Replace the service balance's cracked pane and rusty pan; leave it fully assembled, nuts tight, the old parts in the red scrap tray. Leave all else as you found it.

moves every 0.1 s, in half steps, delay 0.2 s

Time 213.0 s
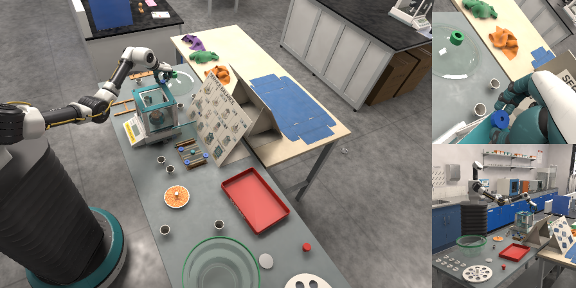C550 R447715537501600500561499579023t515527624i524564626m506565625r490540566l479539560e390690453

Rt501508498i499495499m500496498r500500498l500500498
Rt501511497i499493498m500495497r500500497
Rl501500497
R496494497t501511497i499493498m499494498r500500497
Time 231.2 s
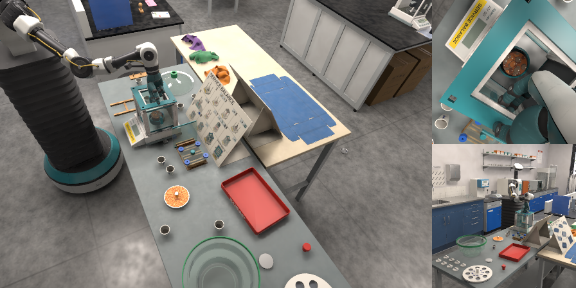C550 R446716497537558427474581552009t514536624i523560626m506561625r490543556l478542551e362688520

R494484501t501505498
R496482500
R496478500t502509498i499493498m499493497
R496472500t502514496i499491497m499491496
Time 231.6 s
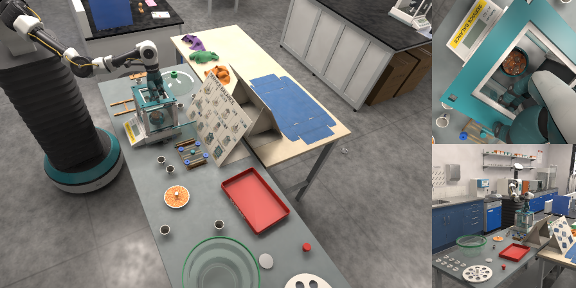C550 R446714497537558427474581552010t515535624i523560625m507561625r490543556l478542551e362687520

R496472500501502502500t503517494i499489496m499489495
Rt502515495i499490497m499490495
Rt502512496i499491497m500491496
Rt502510497i499493498m500492496
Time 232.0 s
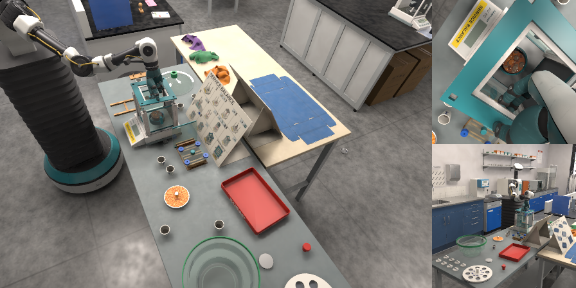C550 R446710497536558427474581552009t515536623i523560625m506561625r490543556l478542551e363685521

Rt502509497i499494498m500493497
Rt501507498m499494497
Rt501506498i499495498m499495497
hold
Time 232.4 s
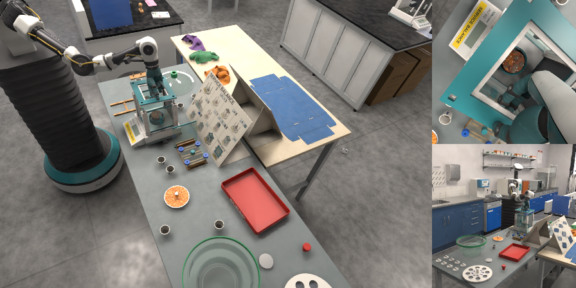C550 R446709497536558427474581552009t515536624i524560625m507560625r490543556l478542551e364685521

R495496503
Rt502510497i499493498m500492497
Rt502514495i498490497m500490496
Rt502516494m499490495
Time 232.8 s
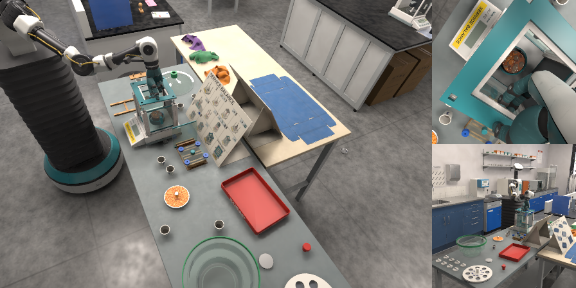C550 R446709497536558427474581552010t515536624i524560625m506561625r490543556l478542551e364685521

Rt502515495
R496492500502498499500t502512496i499492497m499491496
R496478500506498494500
R496466497510498492500t502511496m500493496
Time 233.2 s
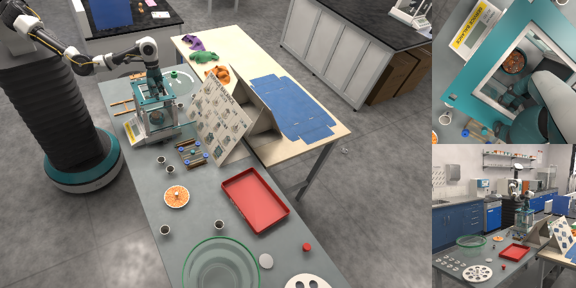C550 R446710497536558427474581552008t515536623i523559625m506560625r490543556l478542551e364685521

R496470497508498493500m500492496
Rt501511497
Rt502513496
Rt502514495i498491497m499491496
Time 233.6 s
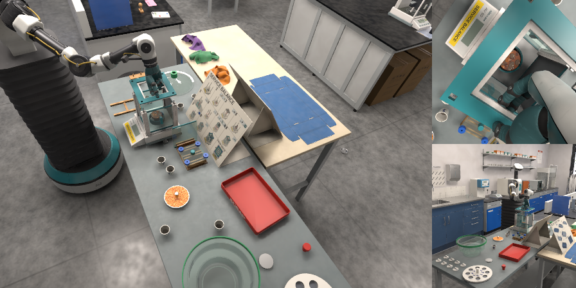C550 R446706497539560430476580555009t515536623i524559625m506560624r490543556l478542551e363683517

R496494502m499492496
Rt502512496i499492497 B500499500
B499497501
B498493502
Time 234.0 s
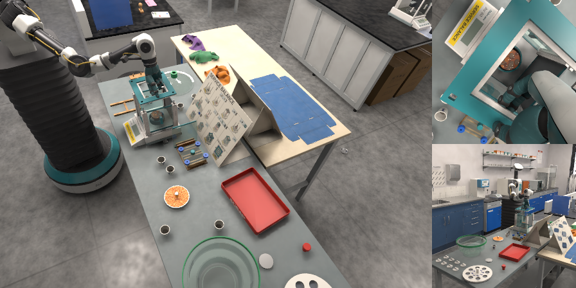C550 R446706497539560430476580555008t515536623i523559625m506560624r490543556l478542551e363683517

B498488504
B497484505
B496481506
B495477507
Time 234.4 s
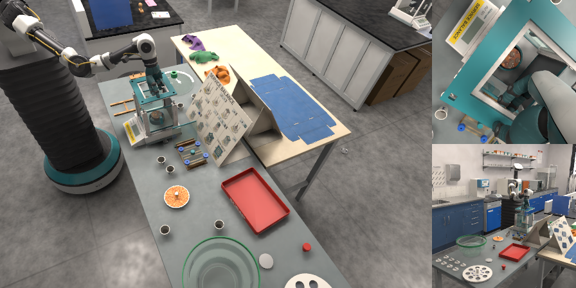C550 R447705496540560430476580555008t515536623i524559625m506560624r490543556l478542551e364683515

B495474508
B494471509
B494468509
B493465510
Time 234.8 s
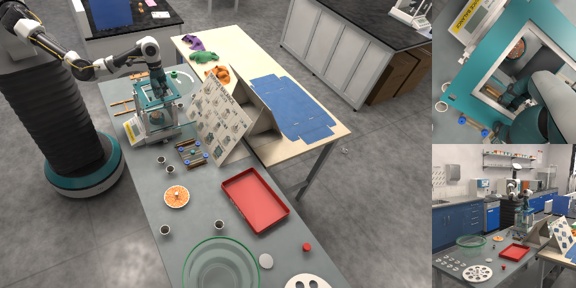C550 R453705491541560431475580555008t515536623i524559625m506560624r490543556l478542551e369683508

B493462511
B492460512
B492458513
B492457513
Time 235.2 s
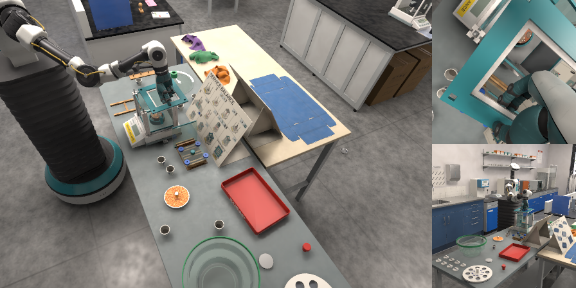C550 R462705483543560433473580554008t515536623i524559625m506560624r490543556l478542551e378683498

R495494503 B491456513
B491455514
B491455514
B491455514
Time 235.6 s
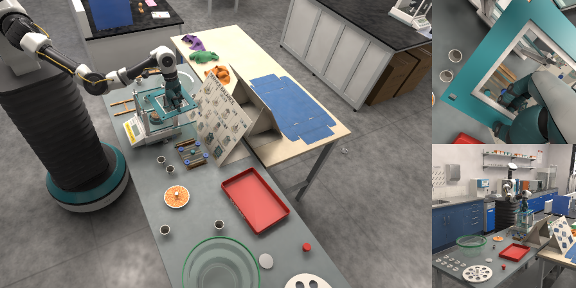C550 R474705474546560434471580553008t515536623i524559625m506560624r490543556l478542551e389683485

B491455514
B492455513
B492456513
Rt501511496i498491497 B492458513
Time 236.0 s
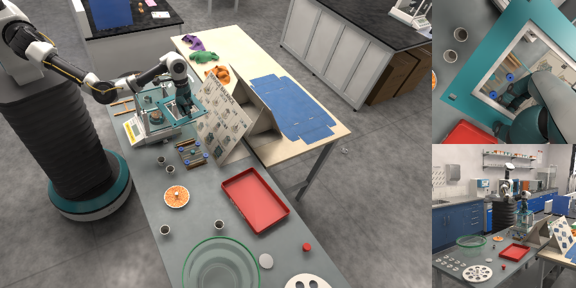C550 R486705465548560436469580552008t515536623i524559625m506560624r490543556l478542551e401683473

B492459513
B492461511
Rt501513496m500491496 B493464511
Rt501515495 B493466510
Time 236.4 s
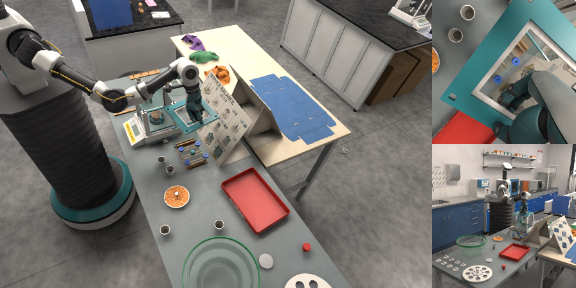C550 R499705457551560438467580550009t515536623i524559625m506560624r490543556l478542551e413683461

Ri498490496m500490495 B494469509
B495473508
Rt502513496i498491497m499491496 B495476508
B496479507
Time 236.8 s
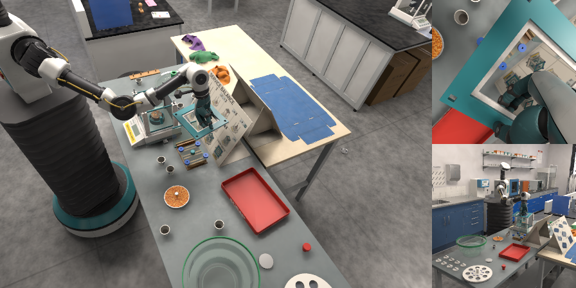C550 R508706450553560440466580549008t515536623i523559625m507560624r490543556l478542551e423684452

B497483505
B497487504
Rt501511496i499492497 B498490503
Rt501511497m499492496 B499495501
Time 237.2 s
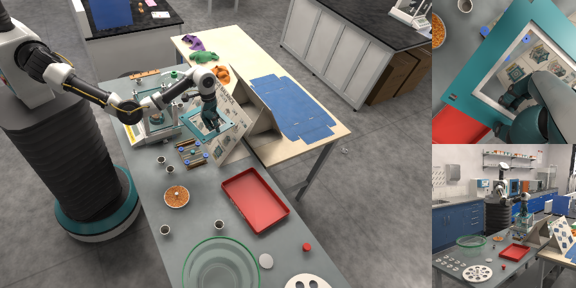C550 R515706446554560441465580549008t515536623i523559625m507560625r490543556l478542551e429684447

Rt501510497
hold
Ri500493498
hold
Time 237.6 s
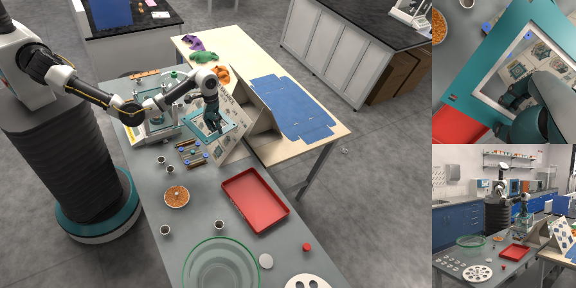C550 R517706445554560441465580549009t515536624i523559625m506560624r490543556l478542551e431684445

hold
R478538494500508500500t502510497
R458578491498516501500t502509497m500493496
R446604489498520501500t501508498i499494498m500493497
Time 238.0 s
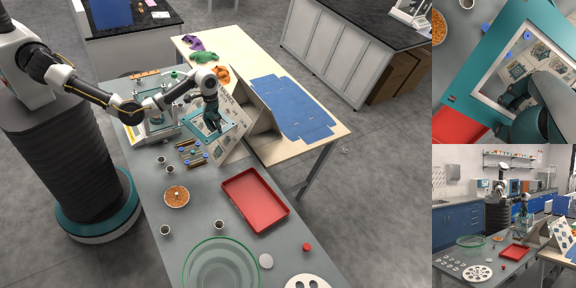C550 R517705445554560441465580549009t515536624i524559625m506560624r490543556l478542551e431683446

R448602488498520501500m500494497
R449604490498520501500t501508498
R451608490498520501500
R461600492500516500500t501507498i499495498m499494497
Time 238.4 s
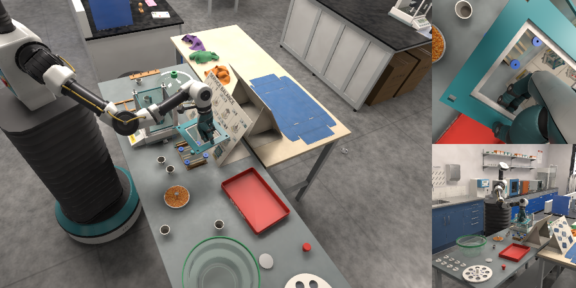C550 R508723443547559434470581551009t515535624i524559625m507560624r490543556l478542551e424690436

R474594494500510500500
R486588499t501506498
R492580502t501507498
R495550503t501509498i498493498m500493497
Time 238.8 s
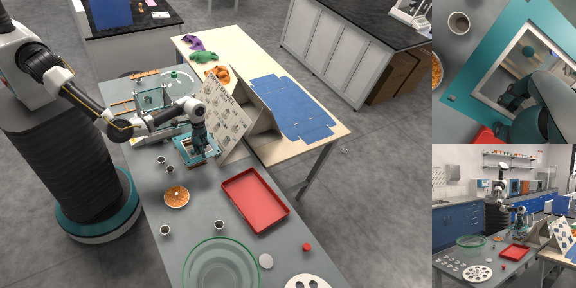C550 R501744441539558428476581553009t515535624i524559625m506560624r490543556l478542551e418698434

Rt502511497i498492497m500492496
hold
Rt501509497
Rt501508498i499494498m499493497
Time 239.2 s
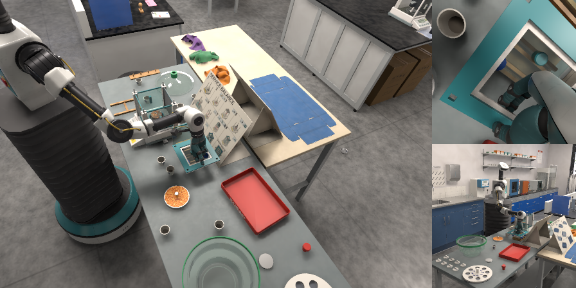C550 R500756441539558428476582553009t515536624i523560625m507560625r490543556l478542551e416703439

hold
R498496501t501507498
R501496502m499494497
Rt501506498
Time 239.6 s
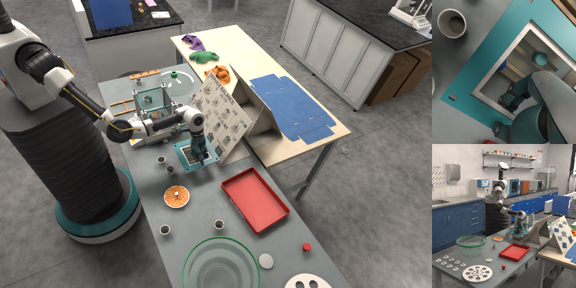C550 R500756441539558428476581553009t515536624i523559625m507560625r490543556l478542551e416703439

Ri500495498
hold
Rt501509498i499493498m500493497
Rt501511496i498492497m500492496
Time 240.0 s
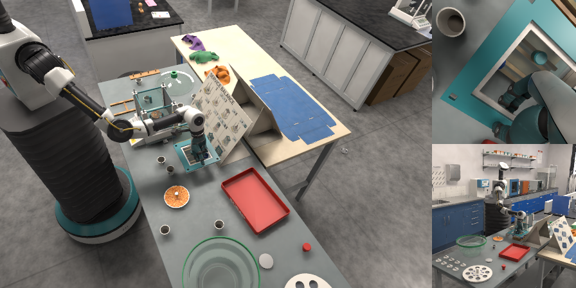C550 R501756441539558428476581553009t515535624i523559625m506560625r490543556l478542551e416703439

R496502502499500498500t501513496i498491497m500491496
R493514504495498496500t501511496i499492497m499492496
R493524504494498497500t501510497
R494522501
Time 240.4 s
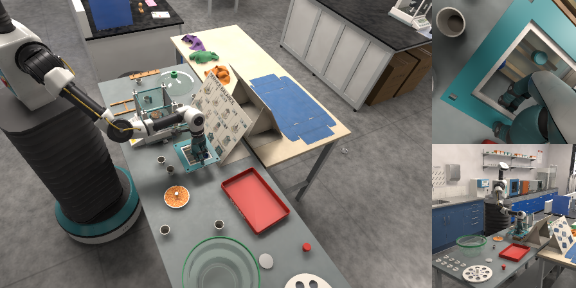C550 R501756441539558428476582553008t515536624i523559625m507560625r490543556l478542551e416703440

R496512502
hold
hold
hold
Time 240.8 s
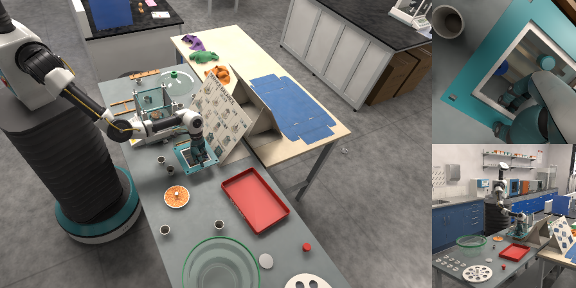C550 R500761441541555427477584550009t515536624i523559625m506560624r490543556l478542551e414705442

R499496498504500503500t501505499i499496499m500496498
R501496497507500505500t500501500i500500501m500499500
R502496495511500508500t500498500i500502500m500502500
R502496495513500507500t500496500i500503499m500504500
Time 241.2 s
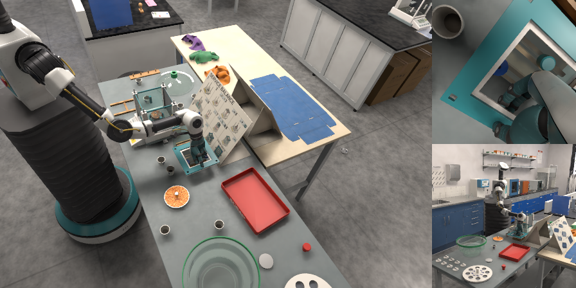C550 R500761441540555427477583550009t515536624i523559625m506560624r490543556l478542551e414705442

R502496495513500507500t500488500i500509499m500510499r500499502l500499501
R500496496511502508500t500485500i500512499m500512499r500497503l501498505
R500494496511502508500t500489500i500511499m500508500r500498506l500499504
R498496496512500509500t500496500i500505500r500499504l500499503
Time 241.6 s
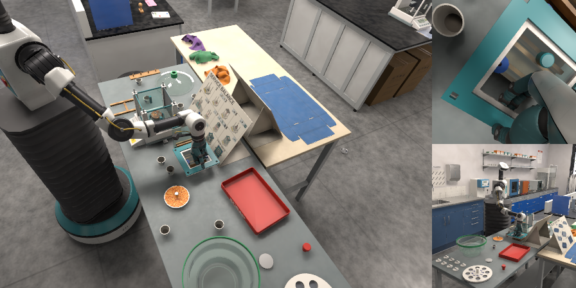C550 R501761440538562431473578556020t515531624i524566625m506566625r490543556l478541551e417703441

R500498496512500509500i500500501m500502501l500499504
R500498496511500508500i500498501r500500502l501499504
R496496505i500498500m500499500r500500502
R491494512r500500502
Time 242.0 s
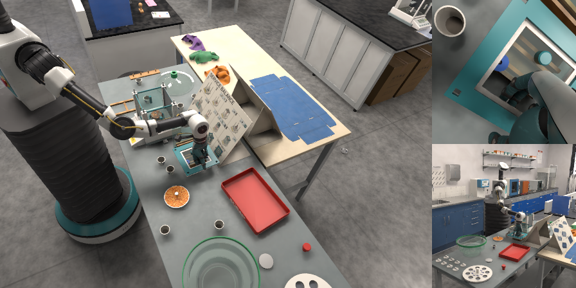C550 R501762439533570436469572562039t514521624i524575625m506574625r490540562l478539556e419700441

R487492518i500499500r500500502l500500501
R487488518r500500502
R487478518r500500502
R490468515
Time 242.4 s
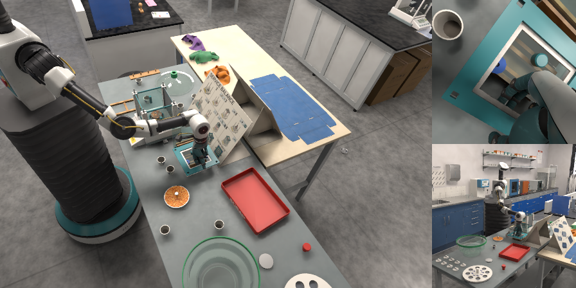C550 R500761441532572438468569564037t515521624i524573625m506573625r490540564l479539559e419699440

R492450511
R494436506
R495428503
R495432503
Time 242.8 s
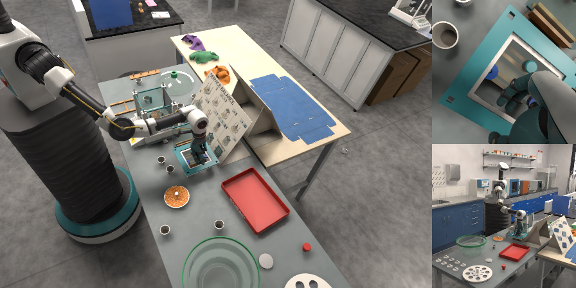C550 R499756444532572438468570564037t515521624i523573625m506573625r490540566l479539559e419699438

R496454505
R496478502
hold
hold
